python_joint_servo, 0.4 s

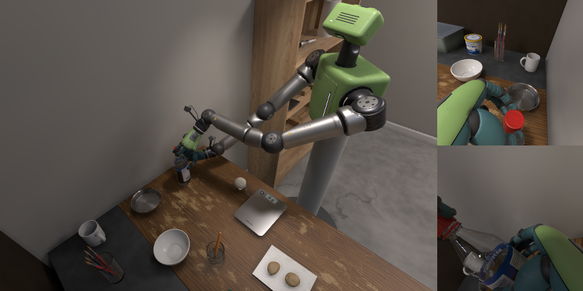R joints 47 -8 -29 16 18 24 86, 785 13 117, 58 81 -7, 81 -58 0, 61, tips 15 8 125, 21 84 125, 4 84 126, -12 83 122, -28 83 109. L joints 67 -3 -64 47 4 -79 135, 788 26 242, 63 -22 -74, -31 -95 1, 30, tips 15 -23 125, 24 -68 126, 6 -68 125, -10 -40 66, -21 -39 60. Camera 621 888 1012, -3 -75 -67, -100 8 -5
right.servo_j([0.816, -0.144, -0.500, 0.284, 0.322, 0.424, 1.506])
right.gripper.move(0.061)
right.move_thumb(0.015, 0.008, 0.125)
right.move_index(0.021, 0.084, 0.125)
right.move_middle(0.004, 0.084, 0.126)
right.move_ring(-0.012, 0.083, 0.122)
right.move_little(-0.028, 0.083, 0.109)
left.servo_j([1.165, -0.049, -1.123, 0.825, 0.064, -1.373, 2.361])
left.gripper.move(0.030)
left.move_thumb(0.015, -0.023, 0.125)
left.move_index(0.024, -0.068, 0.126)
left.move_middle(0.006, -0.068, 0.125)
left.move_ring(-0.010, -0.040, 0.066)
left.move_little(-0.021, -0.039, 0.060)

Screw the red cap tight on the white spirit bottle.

right.servo_j([0.817, -0.145, -0.499, 0.280, 0.322, 0.426, 1.505])
right.gripper.move(0.046)
right.move_thumb(0.015, 0.033, 0.122)
right.move_index(0.021, 0.070, 0.124)
right.move_middle(0.005, 0.078, 0.125)
right.move_ring(-0.012, 0.079, 0.122)
left.servo_j([1.154, -0.013, -1.122, 0.875, 0.080, -1.339, 2.317])
left.gripper.move(0.013)
left.move_thumb(0.017, -0.044, 0.119)
left.move_index(0.023, -0.058, 0.123)
left.move_middle(0.006, -0.061, 0.122)
left.move_ring(-0.010, -0.040, 0.061)
left.move_little(-0.020, -0.040, 0.054)
